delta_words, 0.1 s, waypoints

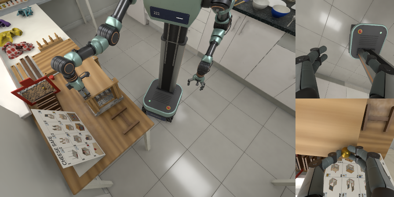R -379 695 445, 0 100 0, 75 0 -67, 14, tips 0 -15 144, 12 15 146, -12 16 146. L 381 1003 711, 0 100 0, -92 0 39, 90, tips 0 54 145, 12 -53 147, -12 -53 147. Base. Camera 1734, -2 86 51, 100 2 0

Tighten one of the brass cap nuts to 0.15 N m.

R up 1 tipnear 1 cw 16 close 14t500511495i500491497m500490496 L left 1 close 1t500500501i500500500m500500500 B500500501
